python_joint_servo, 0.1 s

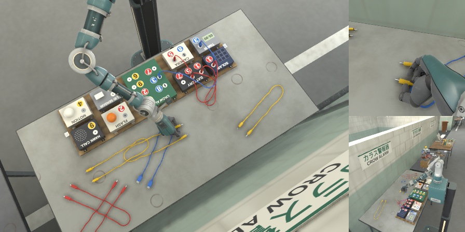R joints 56 53 -91 79 47 -14 75, 609 -215 2, 9 49 -87, 98 -18 0, 11, tips 17 28 106, 18 65 108, 6 44 75, -10 40 66, -22 39 59. Torso joints 791. Base. Camera 801 -354 1187, -20 13 -97, 53 85 0
arm.servo_j([0.975, 0.926, -1.588, 1.387, 0.818, -0.252, 1.308])
arm.gripper.move(0.011)
arm.move_thumb(0.017, 0.028, 0.106)
arm.move_index(0.018, 0.065, 0.108)
arm.move_middle(0.006, 0.044, 0.075)
arm.move_ring(-0.010, 0.040, 0.066)
arm.move_little(-0.022, 0.039, 0.059)
torso.move(0.791)
base.move(0.000, 0.000, 0.000)

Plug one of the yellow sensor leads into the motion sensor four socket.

arm.servo_j([1.016, 0.915, -1.653, 1.358, 0.885, -0.220, 1.254])
arm.move_middle(0.006, 0.044, 0.074)
arm.move_little(-0.021, 0.039, 0.060)
